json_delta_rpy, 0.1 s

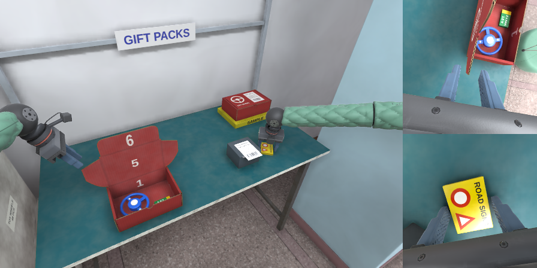R 870 -294 16, 15 -8 -99, -51 -86 0, 68. L 795 510 237, 5 -43 -90, -99 -16 2, 30. Base. Camera 148 303 773, 75 -26 -61, -32 -95 1

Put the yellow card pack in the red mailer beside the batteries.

{"right": {"position": {"x": -0.8, "y": 0.0, "z": -0.8}, "grip": 0.59}}
